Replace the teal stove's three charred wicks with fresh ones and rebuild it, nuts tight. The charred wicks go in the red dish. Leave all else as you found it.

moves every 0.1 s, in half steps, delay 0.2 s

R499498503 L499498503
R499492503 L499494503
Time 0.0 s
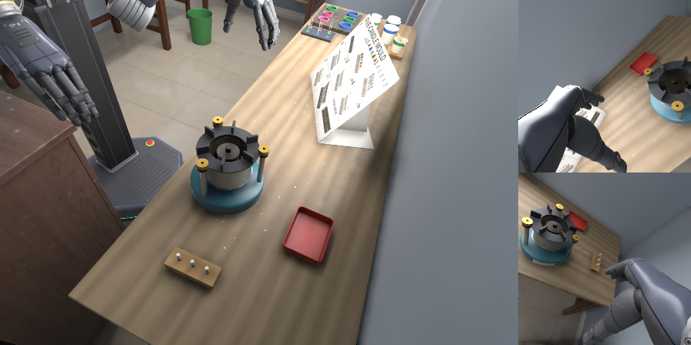C550 R423586358500600500583500444096t515488623i521606624m504606625r487607622l472604602e338579361 L503578420500600500417500556096t515512623i521394624m504394625r487393622l472396602e428579448

R499480503e502482499 L500480504e503482501
R500464504e502466499 L500464504e503466501
R500452504e502456499 L500452504e500454500
R500450504e504456499 L498452505e503454501
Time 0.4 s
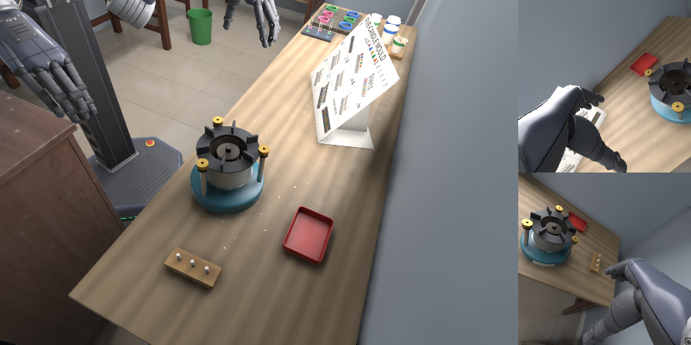C550 R423583358500600500583500444096t515488623i521606624m504606625r487607622l472604602e338577361 L503575420500600500417500556096t515512623i521394624m504394625r487393622l472396602e428578448

R499454503e502458499 L499456503e503458501
R499466503e498464501 L501468502e498466501
L499484503
hold
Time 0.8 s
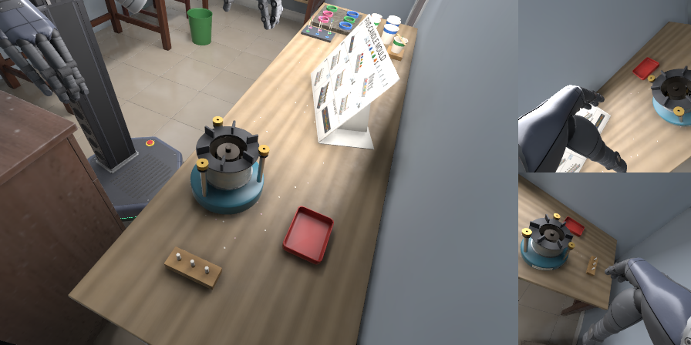C550 R423573359500600500583500444096t515488623i521606624m504606625r487607622l472604602e338567361 L503565420500600500417500556096t515512623i521394624m504394625r487393622l472396602e428568448

hold
hold
hold
R500496504 L500498504
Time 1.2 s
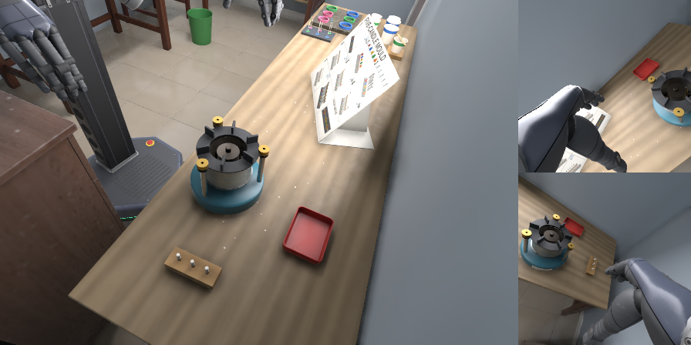C550 R423572358500600500583500444096t515488623i521606624m504606625r487607622l472604602e338565361 L502564420500600500417500556096t515512623i521394624m504394625r487393622l472396602e428565448

Li499500500m500505500r500501500
Li497500500m500529496r500518501l500505503
Li496500500m501553477r500547490l503533506
Li496500500m502551460r502561461l507560489
R499498503 Li497500500m502529457r503542450l507555459
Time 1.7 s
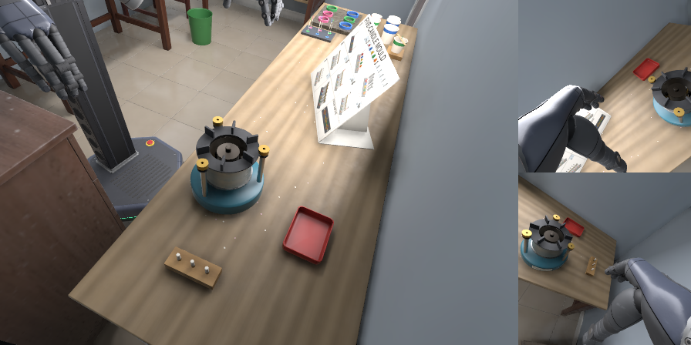C550 R423572359500600500583500444096t515488623i521606624m504606625r487607622l472604602e338565361 L503564420500600500417500556096t515512623i520394624m504405625r488399622l472397603e428565448

Lm501509473r502516460l502526455
Lm500501490r501502482l501504474
Lm500500497l500499490
Lr500500498l501500498
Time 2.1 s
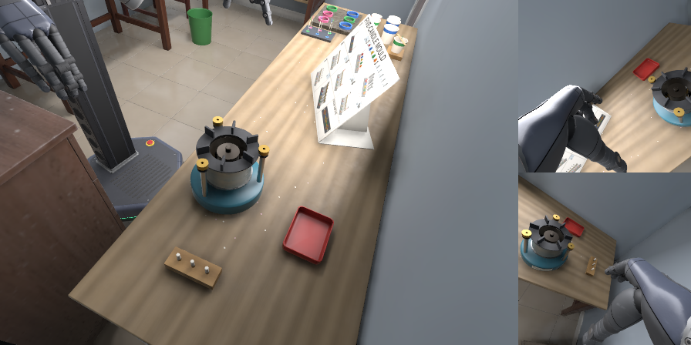C550 R423572358500600500583500444096t515488623i521606624m504606625r487607622l472604602e338565361 L502564420500600500417500556071t515512623i515395624m506456577r490460573l479462570e428565448

Ri499500500m500495500r500499500 Ll501500498
Ri497500500m500471496r500482501l500495503 Ll500500499
Ri495500500m501447477r501452490l503467506
Rm502449460r502439461l507440489
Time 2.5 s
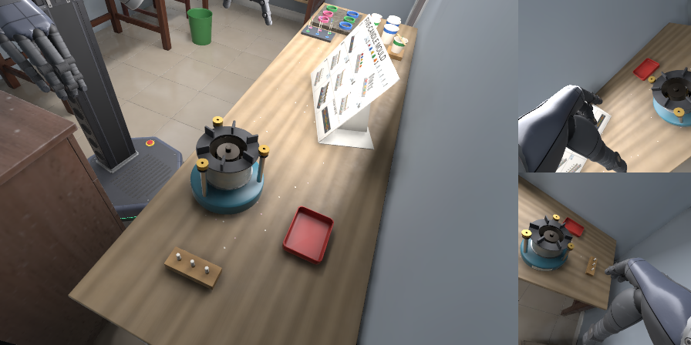C550 R423572358500600500583500444096t515488623i521606624m504605625r487606622l472604602e338565361 L503564420500600500417500556071t515512623i515396624m506456575r490460567l479461561e428565448

Ri497500500m502471457r502459450l507445459
Rm501491473r501485464l502474455
Rm500499490r501498482l501496474
Rm500500497l500501491
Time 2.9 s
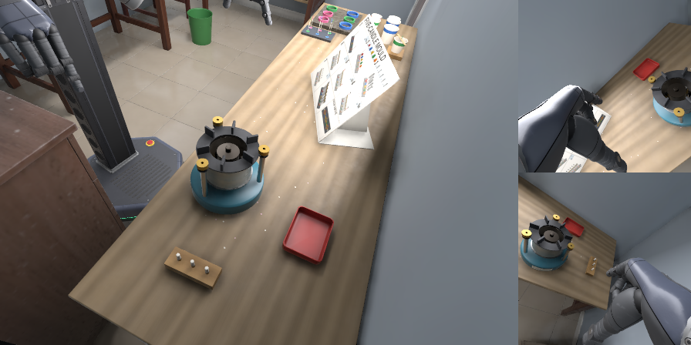C550 R423572358500600500583500443072t515488623i516604624m506545586r489542585l478542589e338565361 L503564420500600500417500556071t515512623i515396624m506456575r490460567l478461560e428565448

Rr500500495l501500496
Rr500500498 L501496504
L503492503497502497500
L507484502496504495500e512504504
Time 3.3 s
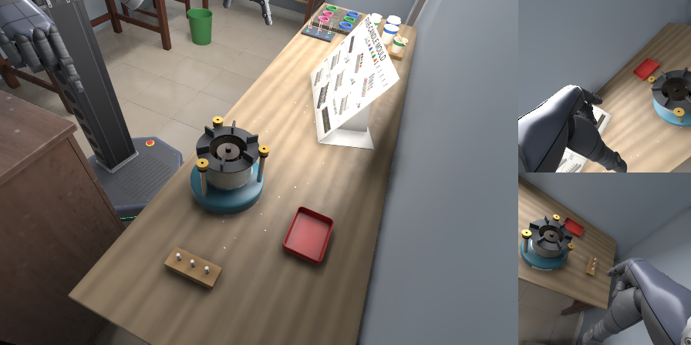C550 R423572358500600500583500444072t515488623i515605624m506544575r490540567l479539561e338565361 L503564420500600500417500556071t515512623i515396624m506456575r490460567l478461560e428565448

L512476502494506491500e519504505
L516468502491506488500e526504507
L518458502490510487500e532502509
L520450501491512482500e537502511
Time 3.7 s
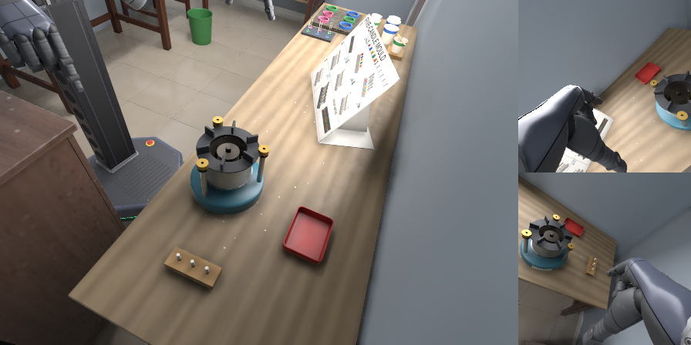C550 R423572358500600500583500444072t515488623i515605624m506544575r490540566l479539560e338565361 L504561420504600498419505559071t515512623i515396624m506456575r490460567l478461560e430565449

L519444499489514478500e540506514
L517442500491518476500e548504518
L513438499492520475500e549506521
L510438498493522472500e553502524
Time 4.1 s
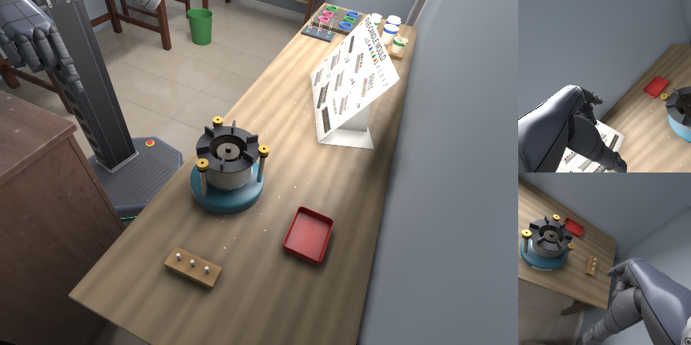C550 R423572358500600500583500444072t515488623i515605624m506544575r490540566l479539560e338565361 L509551419517598490426519565071t515512623i515396624m506456575r490460567l478461560e438566451

L505438496495526470500e555508530
L499444496496528469500e561506536
L491452495501530470500e561506541
L486460492505532470500e561502545
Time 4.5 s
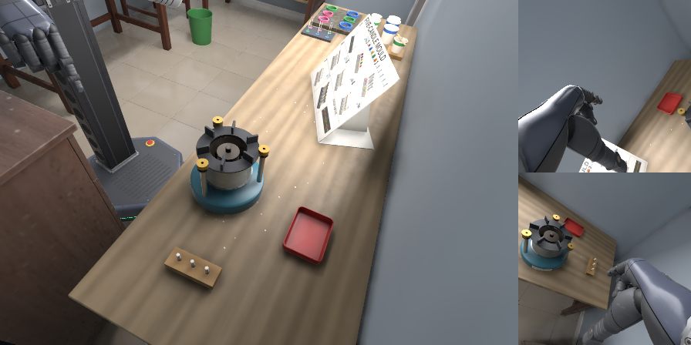C550 R423572358500600500583500444072t515488623i515605624m506544575r490540566l479539560e338565361 L512537417535592482444536575071t515512623i515396624m506456575r490460567l478461560e449567457

L481472490510534470500e558504548
L477488490514536471500e557502553
L474506489518538474500e558504561
L473524491520538479500e555502564
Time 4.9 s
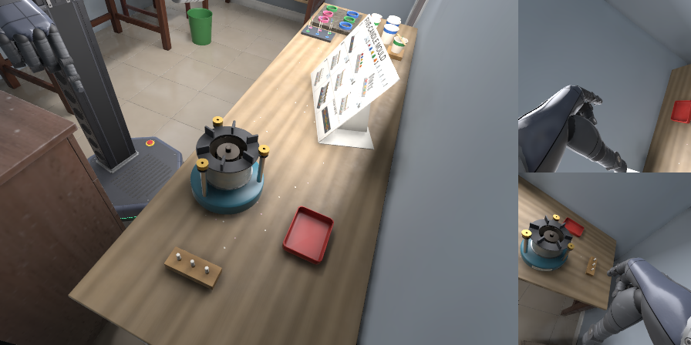C550 R423572358500600500583500444072t515488623i515605624m506544575r490540566l479539560e338565361 L510528414550583476473542587071t515512623i515396624m506456575r490460567l478461560e462568466

L473540496524538484500e550502566
L472554500526538490500e543502567
L472568507528538495500e541500572
L474580515530536499500e537498572
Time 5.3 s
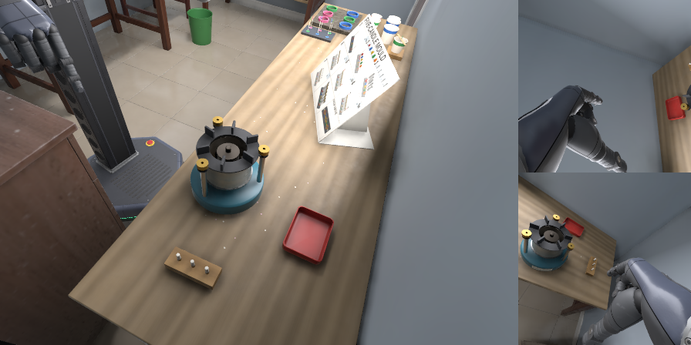C550 R423572358500600500583500444072t515488623i515605624m506544575r490540566l479539560e338565361 L505533412557578474505528596071t515512623i515396624m506456575r490460567l478461560e474568480

L477588524530534505500e530502572
L478592532528532511500e526500571
L479592538526528516500e521500571
L476588544525526520500e517496564
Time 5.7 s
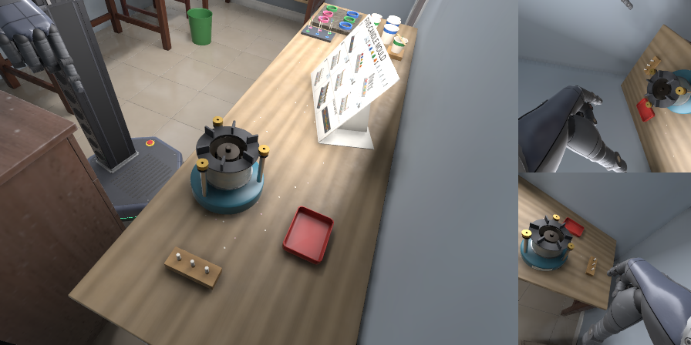C550 R423572358500600500583500444072t515488623i515605624m506544575r490540566l479539560e338565361 L499550414552583478531506595071t515512623i515396624m506456575r490460567l478461560e482568496

L476584548524524523500e512498564
L477576552520520524500e508500559
L477568552518516525500e505498552
L479560549517514526500e503498546
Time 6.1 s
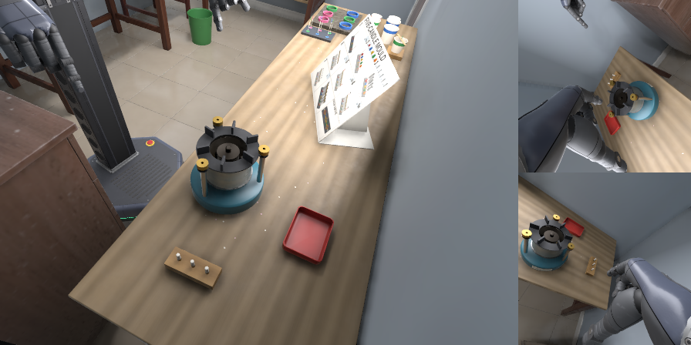C550 R423572359500600500583500444072t515488623i515605624m506544575r490540566l479539560e338565361 L494571423536592486550494587071t515512623i515396624m506456575r490460567l478461560e486568511

L480552547512510525500e502498542
L481542544509508524500e500498539
L481534540508506520500e499498535
L483528533507504519500e498496529
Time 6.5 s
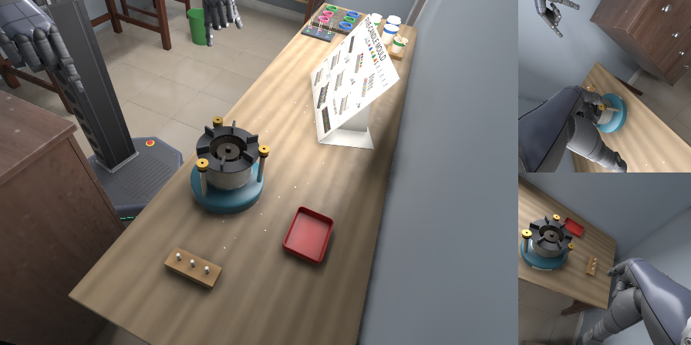C550 R423572359500600500583500444072t515488623i515605624m506544575r490540566l479539560e338565361 L488585434517598494559494580071t515512623i515396624m506456575r490460567l478461560e487568523

L487520527506504515500e499494520
L491514521504502511500e499498513
L494508513503500507500e500500504
hold
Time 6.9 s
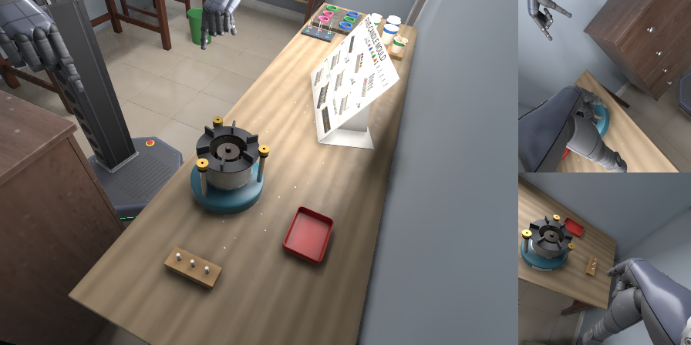C550 R423572359500600500583500444072t515488623i515605624m506544575r490540566l479539560e338565361 L484591441503600499563499578071t515512623i515396624m506456575r490460567l478461560e486567530

L499500503
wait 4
L497498503
hold
hold
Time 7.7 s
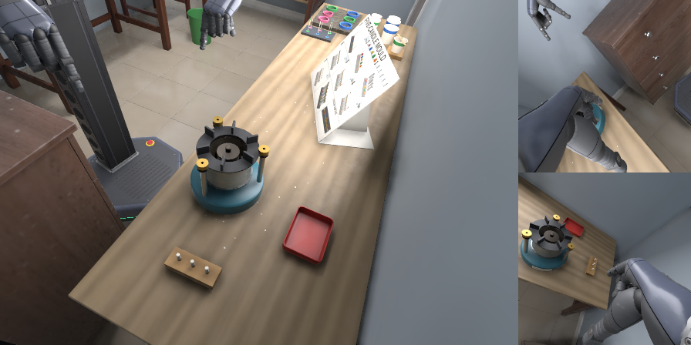C550 R423572359500600500583500444072t515488623i515605624m506544575r490540566l479539560e338565361 L484593443500600501563500577071t515512623i515396624m506456575r490460567l478461560e486567531

hold
R507506519500498500500t500508501i500487501 Lt500492501i500508501
R517514538500496500500t500512501i500484501 Lt500488501i500512501
R528522556500492500500t500513501i500486501 Lt500487501i500511500
R534526566500490500500t500513500i500487500 Lt500487500i500506499
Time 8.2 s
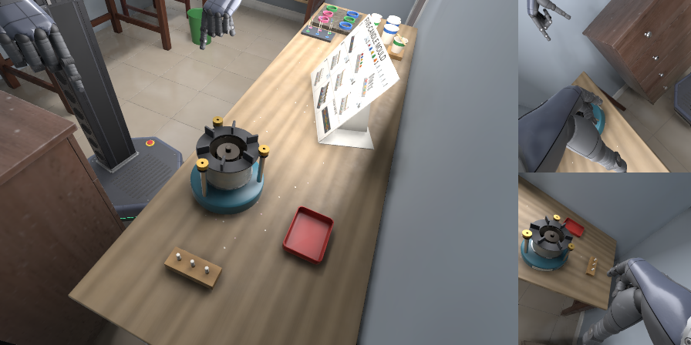C550 R424573360500600500583500444067t515490624i515601625m506544575r490540566l479539560e338565361 L483593443500600501563500578067t515510624i515399625m506456575r490460567l478461560e486567531

R537530573500488500500t500513500i500487500e539504495 Lt500487500i500509499
R539532577500486500500t500512500i500489500e542500497 Lt500487500i500511500
R540532579500486500500t500512500i500495500 Lt500488500i500511500
R540532579500486500500t500510500i500495500 Lt500490500i500511500
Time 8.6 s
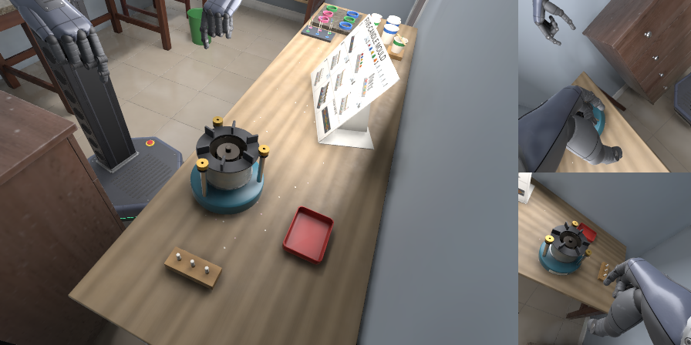C550 R431579373500600500587500450039t515508624i515580625m506544575r490540566l479539560e346567360 L483593443500600501563500578043t515492624i515413626m506456575r490460567l478461560e486567531

R539532577499486498500t500503499i500493499l500500499 Lt501490498i501513498m500500499r500499498l501500499
R537528572499488498500t502519496i503475494m500500497r500501498l500500498 Lt500501500i500503500m500501500r500500499
R534526564500490500500t500501500i500499500m500499500r500501500l500501500e551500504 Lt500496499i500507499
R528524556500492500500t501518496i502487496m500500499r500501499l500500499 Lt502477494i503523493m500500498r500500498l500499498
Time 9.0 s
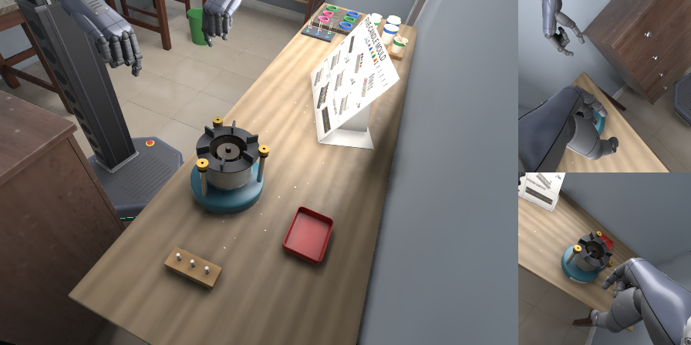C550 R440586390500600500592500460023t515520624i515572625m506544574r490540566l479539560e357568360 L483593443500600501563500577021t515478624i516428625m506456574r490460566l479461560e486567531

R523518547502494499500t499493502i498512503m500500501r500500501l500500501 Lt500496500i500504500m500499500r500499500l500499500
R516512537502494499500m500500501 Lt499507502i498489502r500500501l500500501
R508508520i498511502 Lm500500501
hold
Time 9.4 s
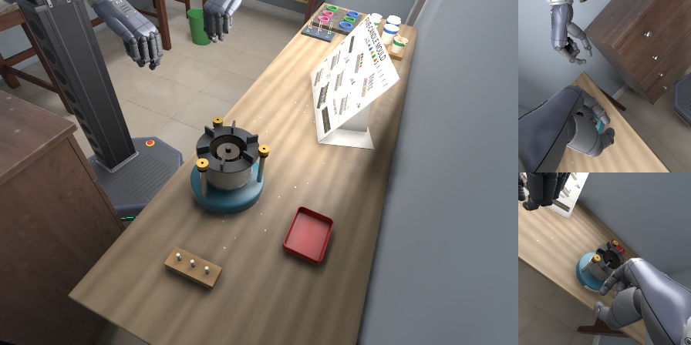C550 R447591402500600500594500466005t516532622i517561623m506544573r490541565l479539559e368568362 L484593443500600501563500578000t517465621i518444622m506457573r490460564l479461558e486567531

Rt500499500
hold
hold
hold
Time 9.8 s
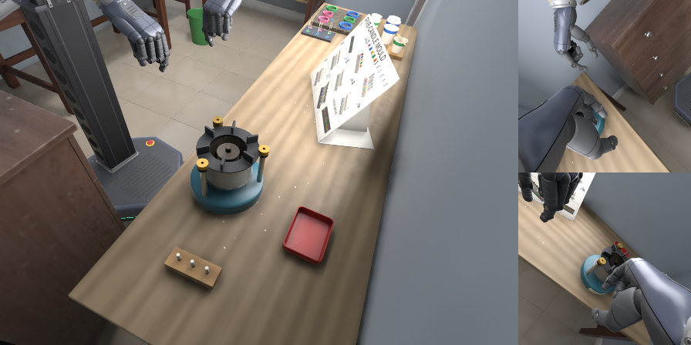C550 R448593405500600500594500467020t515522625i515571625m506543574r490540566l479539560e370569362 L484593443500600501563500578020t515478624i515428625m506456574r490460566l479461560e486567531

R496498501
hold
hold
R498498501
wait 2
B502501498
B508503494
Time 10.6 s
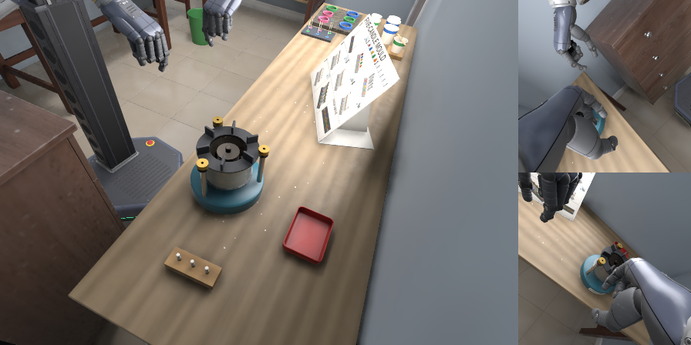C550 R448592405500600500594500467020t515522625i515571625m506543574r490540566l479539560e370569362 L483593443500600501563500578021t515478624i515428625m506456574r490460566l479461560e486567531

B516506487
B525508480
B533511474
B540513469
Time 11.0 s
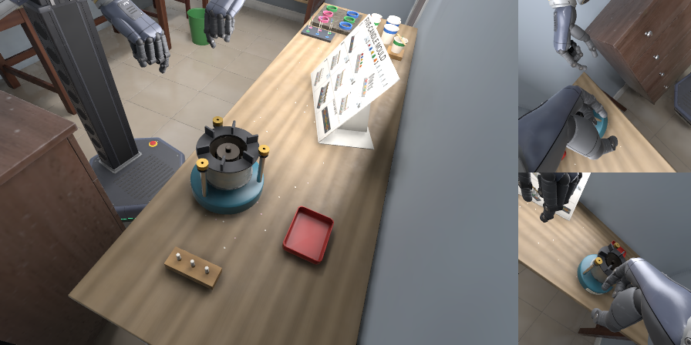C550 R450592402500600500593500464020t515522625i515571625m506543574r490540566l479539560e371569361 L486592439500600500565500576021t515478624i515428625m506456574r490460566l479461560e490567527

B546515464
B550516461
B552517459
B553517458
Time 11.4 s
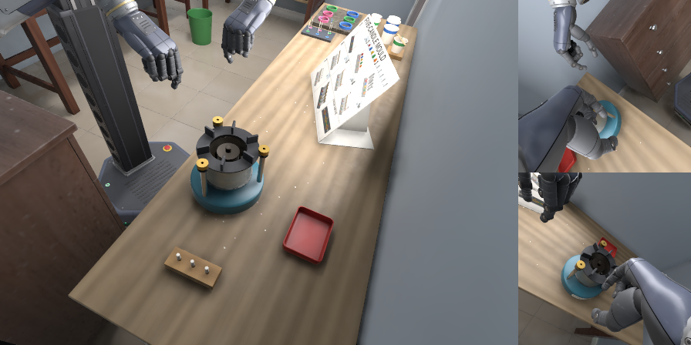C550 R460592388500600500589500455020t515522625i515571625m506543574r490540566l479539560e376569356 L500593421500600501573500569021t515478624i515428625m506456574r490460566l479461560e510567510

B553517457
R496498501 B551516459
B548515462
B543514466
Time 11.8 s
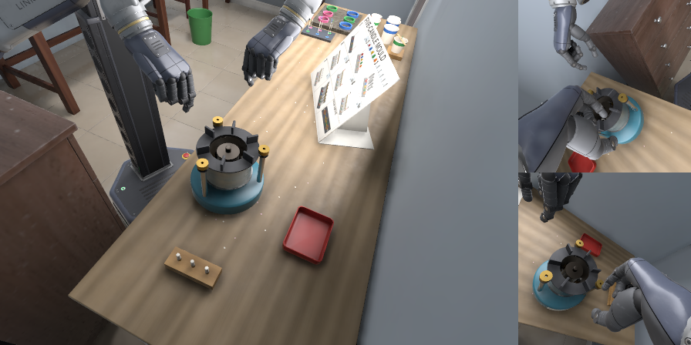C550 R470592369500600500583500444020t515522625i515571625m506543574r490540566l479539560e382569348 L513593396500600501581500559021t515478624i515428625m506456574r490460566l479461560e535567484

B538512470
B531510475
B523508481
B514505488
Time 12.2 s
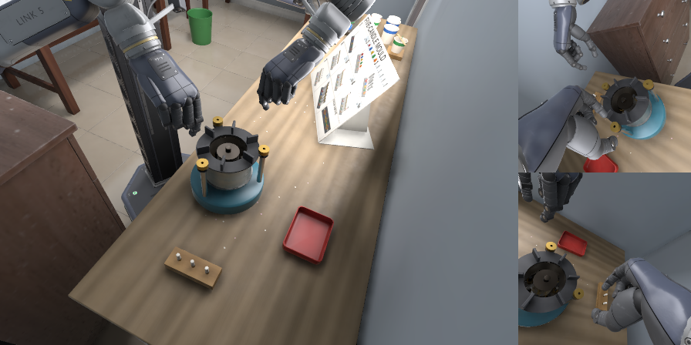C550 R475592353500600501577501436020t515522625i515571625m506543574r490540566l479539560e386569341 L522593376500600501586500550021t515478624i515428625m506456574r490460566l479461560e553567460

B506502495
hold
hold
hold
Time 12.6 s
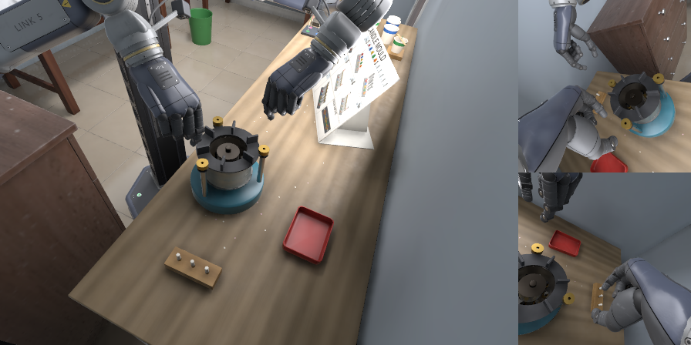C550 R476592348500600501575501434020t515522625i515571625m506543574r490540566l479539560e387569338 L523593370500600501588500548021t515478624i515428625m506456574r490460566l479461560e559567450

hold
hold
hold
hold
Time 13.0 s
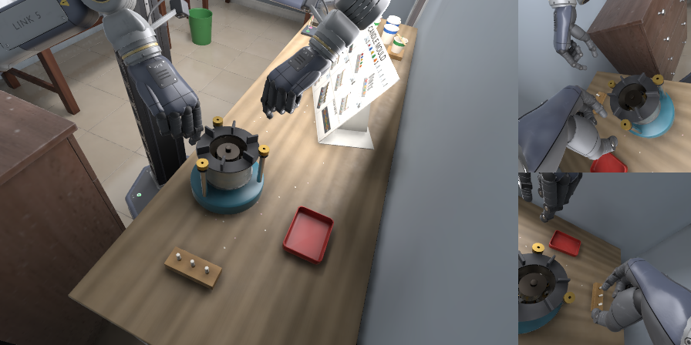C550 R476592348500600501575500434020t515522625i515571625m506543574r490540566l479539560e387569338 L523593370500600501588500548021t515478624i515428625m506456574r490460566l479461560e559567450

hold
R502482506 L494482500
R510470509 L488470496
R517478515 L480476493
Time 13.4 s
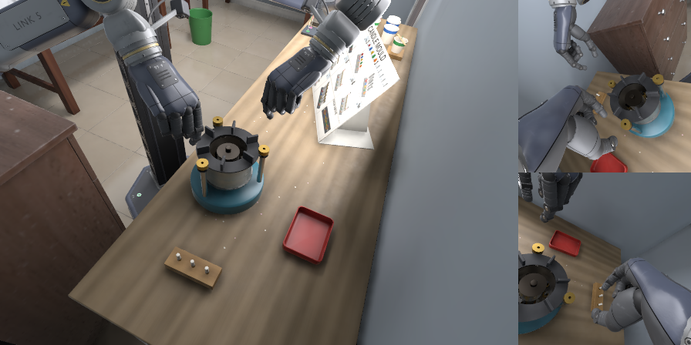C550 R476592349500600501575500434020t515522625i515571625m506543574r490540566l479539560e388569338 L523592370500600501588500548021t515478624i515428625m506456574r490460566l479461560e559567450

R521494520 L476494492
R520518518 L478520494
R514542514 L483542496
R508560510e499530503 L488558496e496528501
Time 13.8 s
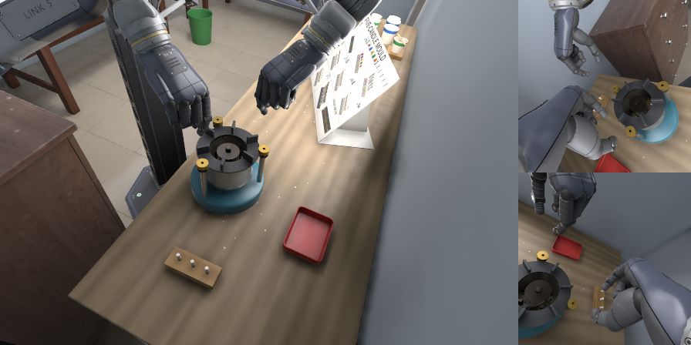C550 R480589352500600500575500434020t515522625i515571625m506543574r490540566l479539560e393566337 L519589368500600501588500548021t515478624i515428625m506456574r490460566l479461560e558565447

R505568507e491532506 L493566498e498532507
R501566504 L496564501e497534510
R500556504 L496556501e496530506
R499546503 L498546501
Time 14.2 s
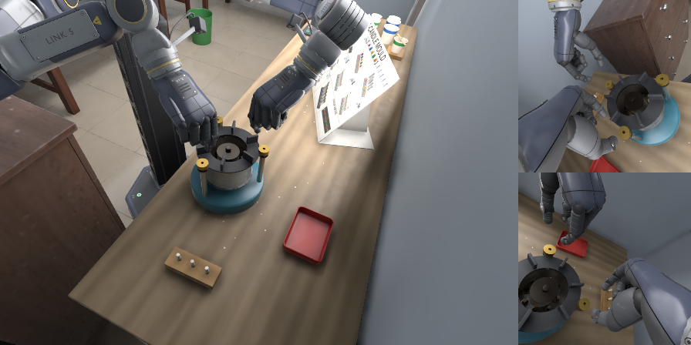C550 R482602353500600501575501434020t515522625i515571625m506543574r490540566l479539560e394571338 L517602367500600501588500548021t515478624i515428625m506456574r490460566l479461560e558571448

R499536503 L499534503
R498518501 L499518503
R498504501
hold
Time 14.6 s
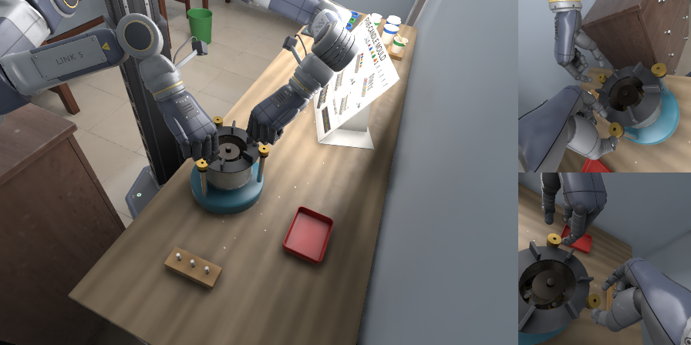C550 R482612353500600501575501434020t515522625i515571625m506543574r490540566l479539560e392578340 L517612367500600501588500548021t515478624i515428625m506456574r490460566l479461560e557577449

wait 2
Re495470493
Re493436488
Re491424488
R499498503e495428493
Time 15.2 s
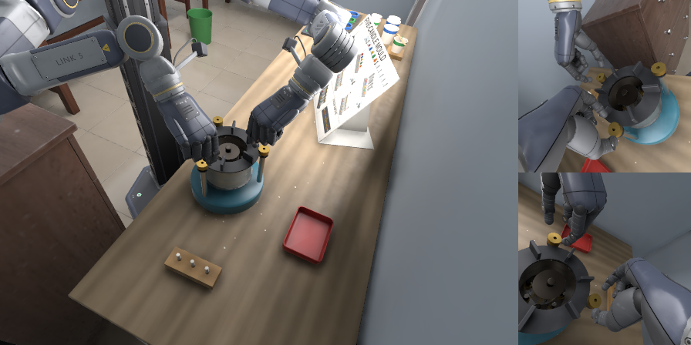C550 R482612353500600501575500434020t515522625i515571625m506543574r490540566l479539560e391575339 L517612367500600501588500548021t515478624i515428625m506456574r490460566l479461560e557577450

Re501426497 Le499500498
Re500424500
Re501428504
Re504450505
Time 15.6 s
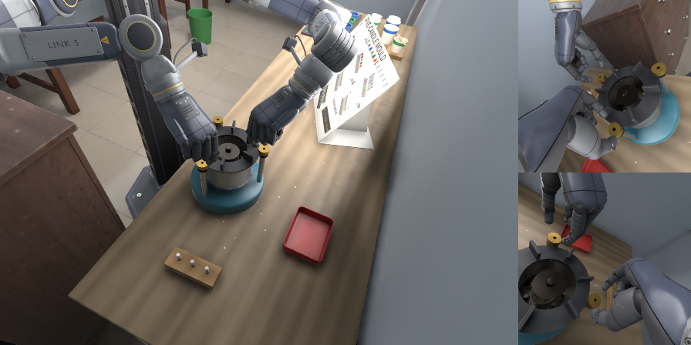C550 R482612353500600500575500434020t515522625i515571625m506543574r490540566l479539560e390559337 L517612367500600501588500548021t515478624i515428625m506456574r490460566l479461560e557577450

hold
hold
L498500501
hold
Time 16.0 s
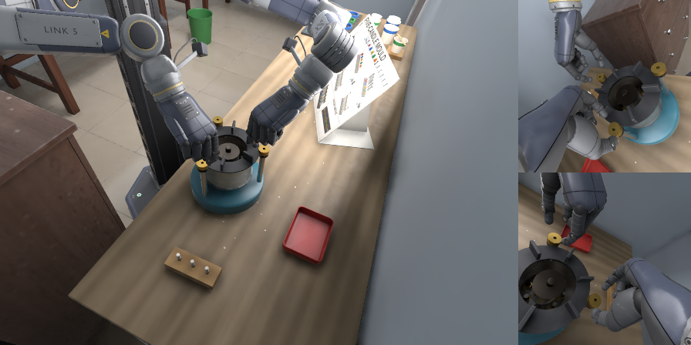C550 R482612353500600500575500434020t515522625i515571625m506543574r490540566l479539560e391548338 L517612367500600501588500548021t515478624i515428625m506456574r490460566l479461560e557577450

Rt500501500i500499500 Lt500499500i500501500
R498506501 L499506503t500495499i500503500
R498516501 L499516503498502501500t500499500i500500501
R499524503 L498524501i500501500
R499524503 L500526500
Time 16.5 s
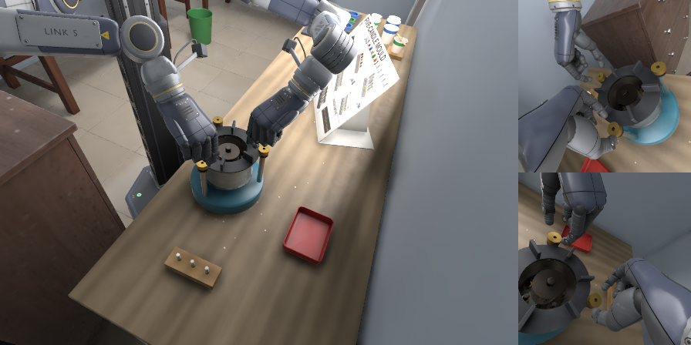C550 R482613353500600501575500434019t515523625i515571625m506543574r490540566l479539560e391549338 L517613367500600500588500548017t515475624i515429625m506457574r490460566l479461560e557578450

R498522501498500501500 L499522503i500501500
R498518501 L499518503
R499512503 L499510503
hold
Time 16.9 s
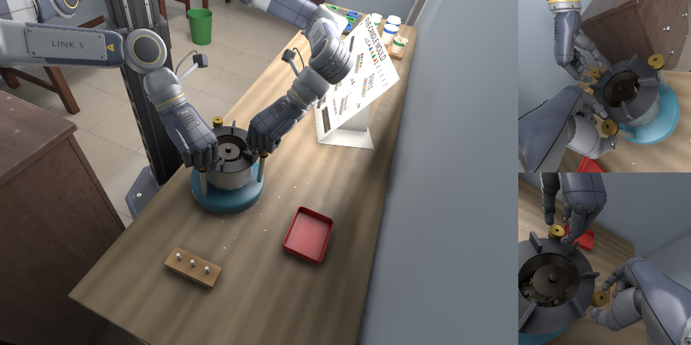C550 R482618353500600500575500434019t515523625i515571625m506543574r490540566l479539560e392552338 L517618367500600500588500547019t515477624i515429626m506457574r490460566l479461560e556581450

L498500501
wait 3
Rt500505500i500496500 Lt500495500i500506500
hold
Rt500505500i500495500 Lt500495500i500507500
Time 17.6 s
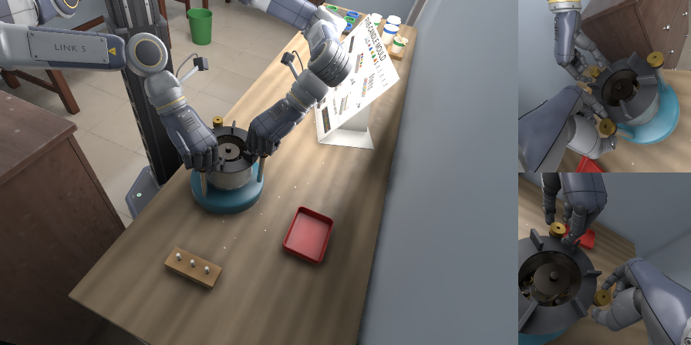C550 R482619353500600500575500434019t515523625i515571625m506543574r490540566l479539560e392553338 L517619367500600500588500547019t515477624i515429626m506457574r490460566l479461560e556582450

Rt500504500i500495500 Lt500497499i500503499
Rt500504499i500496499 Lt501490497i501510497m500500498r500499498l500500498
Rt501511497i502489497m500500497r500500498l500500498 Lt502483495i503516494m500500497r500500497
Rt502518494i503482494r500500497l501500497 L499498503t502480494i503519493m500500497r500500497l501500497
